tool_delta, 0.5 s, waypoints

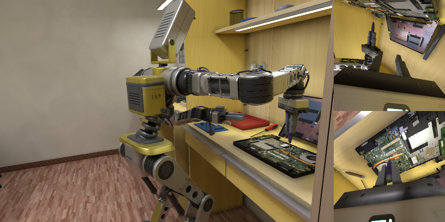R 454 271 784, 0 100 0, -5 0 100, 13. L 323 259 952, 90 0 -43, 43 0 90, 36. Base. Camera 399, -1 22 98, 100 5 0

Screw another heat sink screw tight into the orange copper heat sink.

R499499500500500364487 L500500500
